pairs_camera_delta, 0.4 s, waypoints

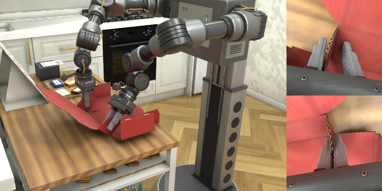R -249 36 1408, 1 92 39, -54 -32 77, 2. L -135 114 1228, -54 82 -20, -61 -22 76, 28. Base. Camera 657, 1 -91 -41

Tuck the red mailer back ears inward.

R: position x=+0 y=+0 z=+0 rotation rx=-0.2 ry=-0.2 rz=+0.4 grip=-2 | L: position x=+27 y=-53 z=-5 rotation rx=+8.8 ry=-8.2 rz=-2.7 grip=+5
